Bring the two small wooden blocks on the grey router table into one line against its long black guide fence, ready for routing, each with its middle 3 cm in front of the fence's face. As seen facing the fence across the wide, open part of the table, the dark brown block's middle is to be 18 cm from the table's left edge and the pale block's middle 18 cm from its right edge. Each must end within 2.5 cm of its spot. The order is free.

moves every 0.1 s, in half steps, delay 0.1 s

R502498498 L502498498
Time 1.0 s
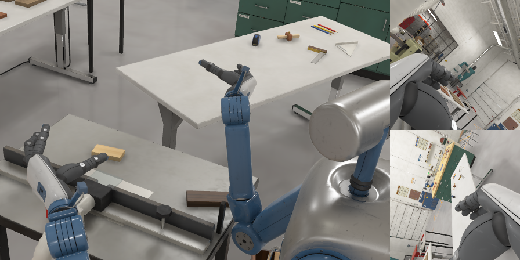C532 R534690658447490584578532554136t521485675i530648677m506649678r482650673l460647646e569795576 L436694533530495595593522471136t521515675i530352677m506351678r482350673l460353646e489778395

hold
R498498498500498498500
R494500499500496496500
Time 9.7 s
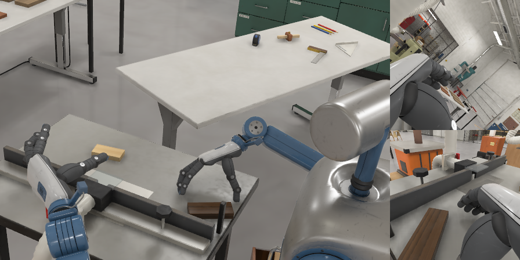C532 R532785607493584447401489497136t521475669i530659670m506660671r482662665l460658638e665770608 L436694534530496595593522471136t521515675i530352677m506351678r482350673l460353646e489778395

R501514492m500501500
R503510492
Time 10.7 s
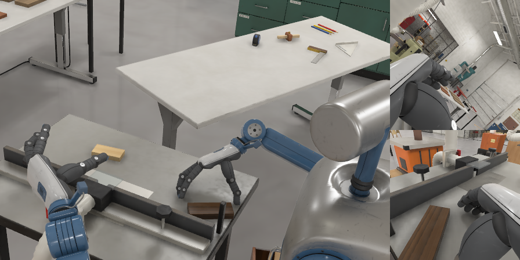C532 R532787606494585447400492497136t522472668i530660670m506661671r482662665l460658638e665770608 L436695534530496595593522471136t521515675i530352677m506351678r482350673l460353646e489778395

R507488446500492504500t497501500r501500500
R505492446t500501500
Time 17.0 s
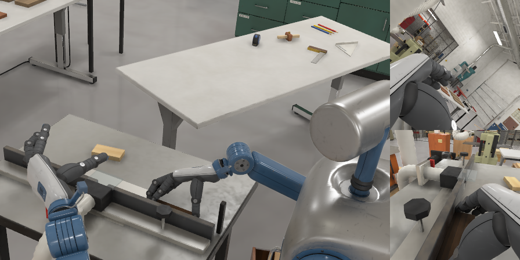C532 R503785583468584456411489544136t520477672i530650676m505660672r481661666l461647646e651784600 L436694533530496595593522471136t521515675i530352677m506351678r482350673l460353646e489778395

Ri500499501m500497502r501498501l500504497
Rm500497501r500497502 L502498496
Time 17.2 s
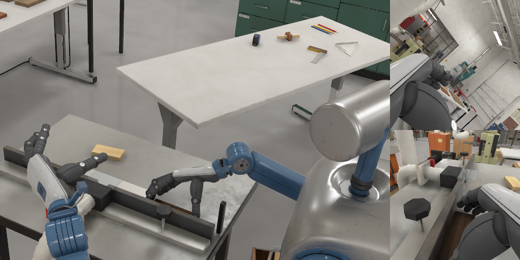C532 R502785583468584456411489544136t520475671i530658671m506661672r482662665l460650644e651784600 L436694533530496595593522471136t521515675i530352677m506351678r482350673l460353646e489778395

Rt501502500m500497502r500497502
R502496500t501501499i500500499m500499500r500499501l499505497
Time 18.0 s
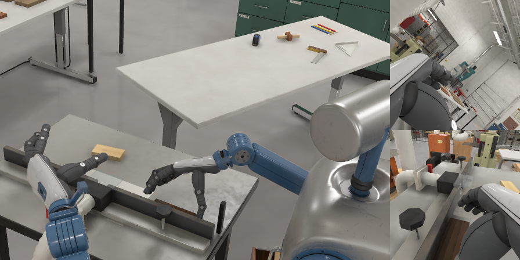C532 R502777587468584456411489544136t521472668i530661669m506662670r482664664l461654641e648781606 L436694534530496595593522471136t521515675i530352677m506351678r482350673l460353646e489778395

R450470586498494498500l499504497
R444480587498494500500
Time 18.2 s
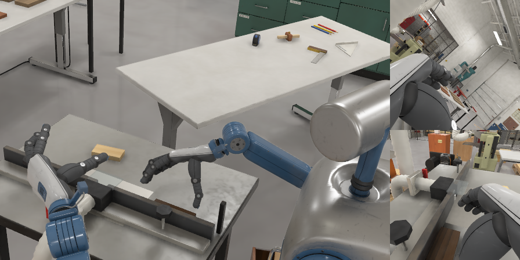C532 R498773595470584456410490543136t522472668i530661669m506662670r482663664l460658638e643777612 L436694534530496595593522472136t521515675i530352677m506351678r482350673l460353646e489778395

R442488587498494500500e432478538
R440492585498494500500e427482531
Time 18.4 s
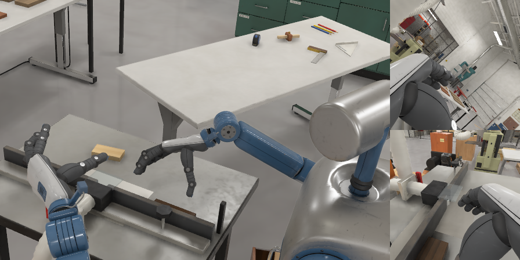C532 R491770605472584454409492540136t522472668i530661669m506662670r482663664l460660637e636773618 L436694534530496595593522472136t521515675i530352677m506351678r482350673l460353646e489778395

R438496585498494500500e421482529
R436498584498494500500e417482524
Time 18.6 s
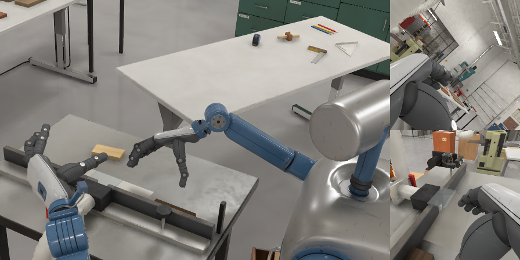C532 R487770612474584452408493538136t522472668i530661669m506662670r482663664l460660637e628770622 L436694534530496595593522471136t521515675i530352677m506351678r482350673l460353646e489778395

R436500584498496500500
R436500584500496500500
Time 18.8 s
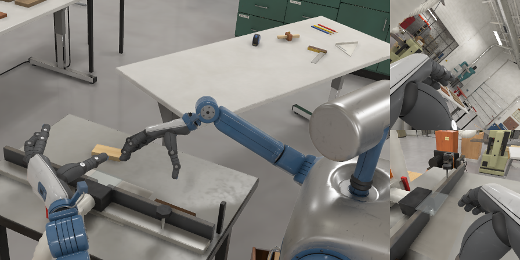C532 R478770623477583449406495534136t521472668i530661669m506662670r482663664l460660637e620768625 L436694534530496595593522472136t521515675i530352677m506351678r482350673l460353646e489778395

R436502582500496500500
R436504582500494500500
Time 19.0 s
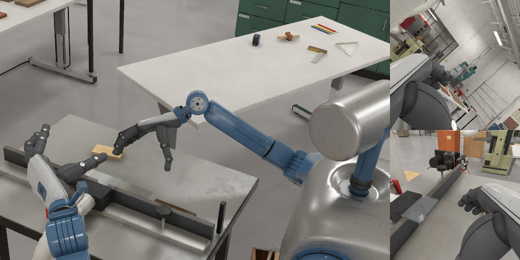C532 R471770632479582447405496532136t521472668i530661669m506662670r482663664l460660637e611765627 L436694534530496595593522472136t521515675i530352677m506351678r482350673l460353646e489778395

R436506582500494500500
R436506584500496500500
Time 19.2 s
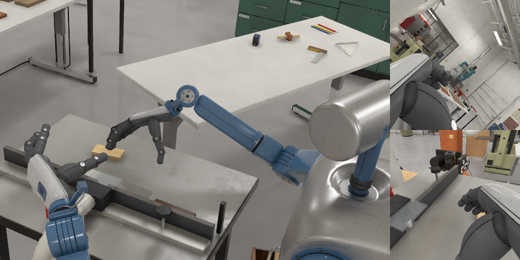C532 R464770641481582445404497529136t521472668i530661669m506662670r482663664l460660637e600762628 L436694534530496595593522472136t521515675i530352677m506351678r482350673l460353646e489778395

R438506581502496498500
R443506575502496498500
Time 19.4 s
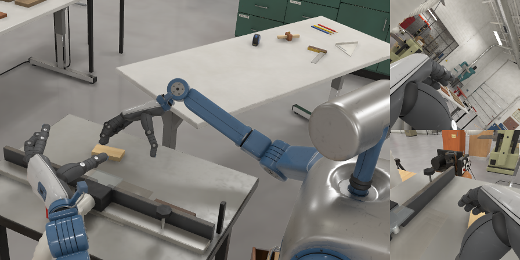C532 R457771651483581444403498526136t521472668i530661669m506662670r482663664l460660637e589758629 L436694534530496595593522472136t521515675i530352677m506351678r482350673l460353646e489778395

R449506568
R456506560504500500500
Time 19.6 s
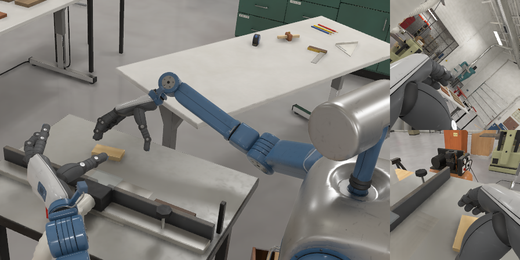C532 R451772659485580442403499524136t521472668i530661669m506662670r482663664l460660637e578752629 L436694534530496595593522472136t521515675i530352677m506351678r482350673l460353646e489778395

R463504551504498500500
R470504537
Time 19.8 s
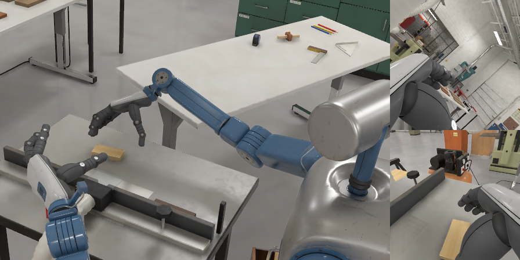C532 R446773666486580442403499523136t521472668i530661669m506662670r482663664l460660637e568745628 L436695534530496595593522472136t521515675i530352677m506351678r482350673l460353646e489778395

R480502524
R491502509
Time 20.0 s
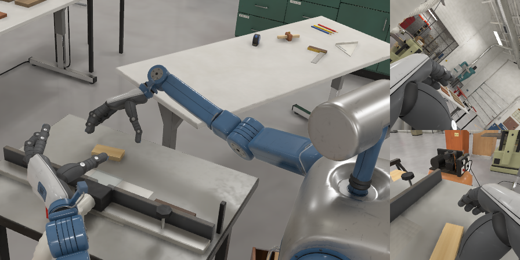C532 R443773671487580441402499521136t521472668i530661669m506662670r482663664l460660637e561738628 L436694534530496595593522472136t521515675i530352677m506351678r482350673l460353646e489778395

hold
R503500494
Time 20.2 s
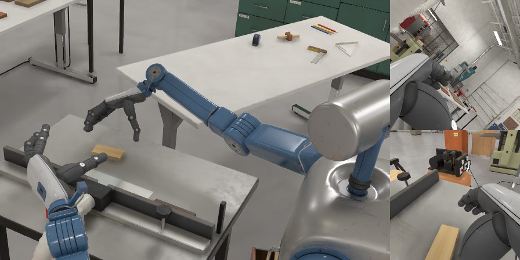C532 R442773673486580442402499522136t521472668i530661669m506662670r482663664l460660637e558735627 L436695534530496595593522471136t521515675i530352677m506351678r482350673l460353646e489778395

hold
hold
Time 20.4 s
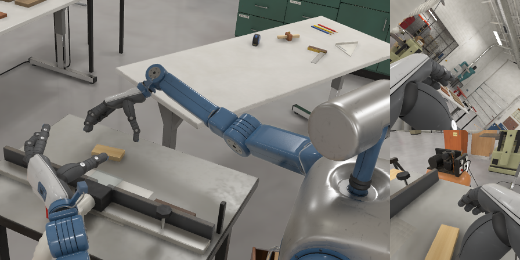C532 R442774673486581443402499522136t521472668i530661669m506662670r482663664l460660637e559736627 L436694534530496595593522471136t521515675i530352677m506351678r482350673l460353646e489778395

hold
R501498494
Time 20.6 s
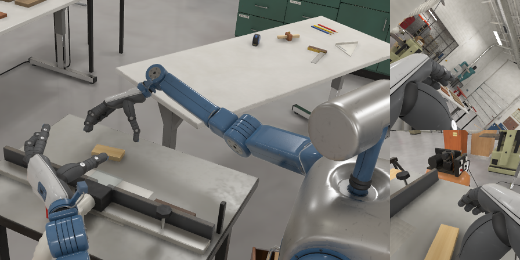C532 R442774673486581443403499522136t521472668i530661669m506662670r482663664l460660637e559736627 L436694534530496595593522471136t521515675i530352677m506351678r482350673l460353646e489778394

hold
R503496494
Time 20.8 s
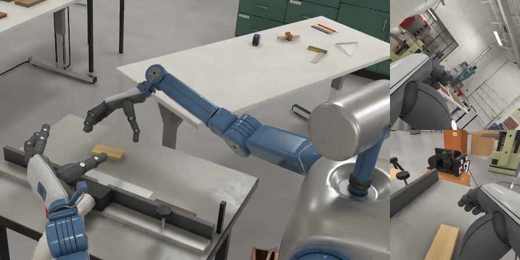C532 R441774672486581443403499522136t521472668i530661669m506662670r482663664l460660637e559736627 L436694534530496595593522471136t521515675i530352677m506351678r482350673l460353646e489778394

hold
hold
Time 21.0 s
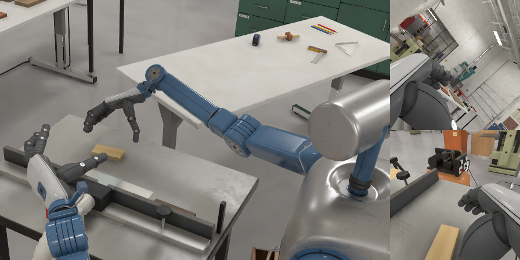C532 R441774672486581443403499522136t521472668i530661669m506662670r482663664l460660637e559736627 L436694534530496595593522471136t521515675i530352677m506351678r482350673l460353646e489778395

hold
Ri499499501m500496501
Rt500503503i497496503m500473500r500481504l500495504
Rt500509506i494490506m501422479r500438498l501464514
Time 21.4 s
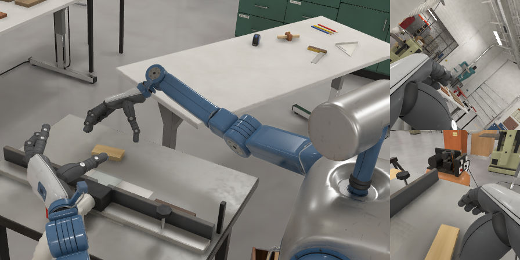C532 R441774672486581443403499522136t522472668i530661669m506661670r482663664l460660637e559737627 L436694534530496595593522471136t521515675i530352677m506351678r482350673l460353646e489778395

Rt500511507i493489506m502414449r502406461l508414500
Rt500511505i495491504m503443445r504424429l510407456
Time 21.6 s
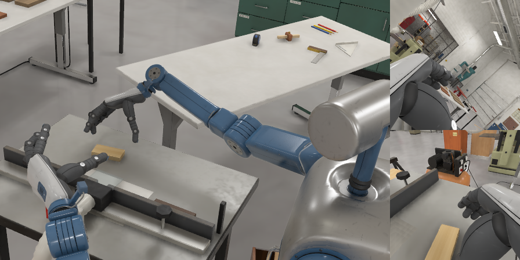C532 R441774672486581443403499522136t521473669i528659671m506639671r482647668l460655641e559737627 L436694534530496595593522471136t521515675i530352677m506351678r482350673l460353646e489778395

Rt500505502r502466445l507445439
Rm501496489r501494477l501488458
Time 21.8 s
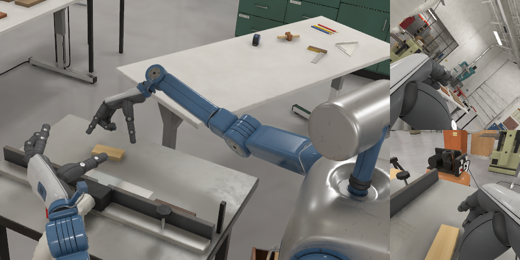C532 R441774672486581443403499522110t521481674i523651675m507572632r483573640l466587645e559737627 L436694534530496595593522471136t521515675i530352677m506351678r482350673l460353646e489778395

Rm500498491l501500486
Rt500501500m500499493r501501493l501500492
